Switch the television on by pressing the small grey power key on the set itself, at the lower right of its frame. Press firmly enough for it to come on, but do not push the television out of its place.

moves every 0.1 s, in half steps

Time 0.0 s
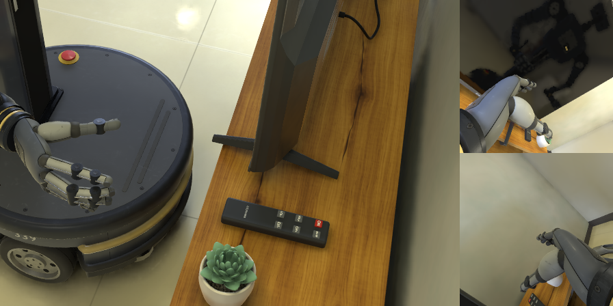C550 R475684399600497502502486401096t515488623i521606624m504606625r487607622l472604602e390631394 L511679494511490401401504489096t515512623i521394624m504394625r487393622l472396602e434655593

hold
Rt507504501i500503499m500501500
Rt537527501i501509496m500509499r500504499
Rt557557487i503525486m500522495r499513495l497504497
Rt548581466i505530479m500538483r497528485l494509493
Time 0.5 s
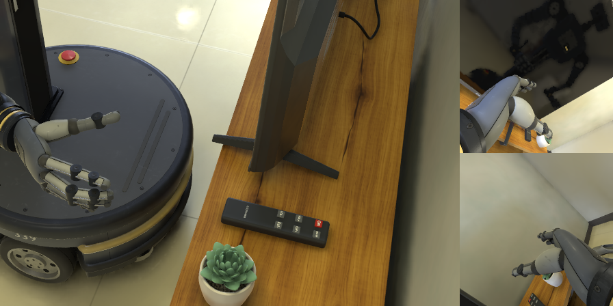C550 R475684399600497502502486401087t554514623i522616620m504618624r487612620l471605602e390631394 L511679494511490401401504489096t515512623i521394624m504394625r487393622l472396602e434655593

Rt508585454i504527478m500534480r496530480l490516486
Rt485558465m501520484r496520485l491516485
Rt480528484i501505495m501508492r498509492l495507493
Rt488508497i501502497m500501499l498502497
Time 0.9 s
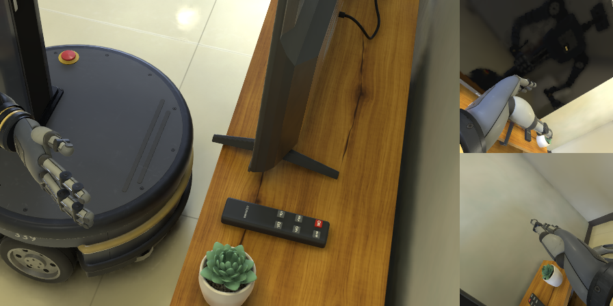C550 R475684399600497502502486401032t563599577i526640601m505652604r483643600l462620589e390631394 L511678494511490401401504489096t515512623i521394624m504394625r487393622l472396602e434655593

Rt494498506i502493507m500476517r501488510l499498501
Rt491489513i502482514m500418518r503439521l502474513
Rt484483515i502477516m501394477r506402492l511434505
Rt478481514i502485509m501424440r506416448l516424470
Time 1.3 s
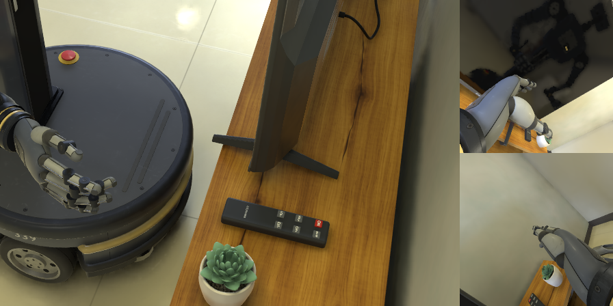C550 R475684399600497502502486401000t549590590i528623615m505567618r487576619l467584606e390631394 L511678494511490401401504489096t515512623i521394624m504394625r487393622l472396602e434655593

Rt483490505i501488506m501473447r503461440l511453450
Rt491497498i500492503r501495466l507487464
Rt498498499m500501494
Rt500497501l501501495
